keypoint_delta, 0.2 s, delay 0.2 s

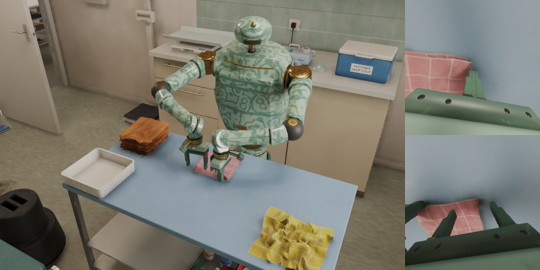R -42 969 1314, 4 100 -2, -92 5 39, 77. L 64 987 1234, -1 100 0, -48 0 -87, 0. Base. Camera 1001, -1 52 85, 100 2 0

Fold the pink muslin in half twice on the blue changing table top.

R504512496491505495493497518 L500504500501501501501501501
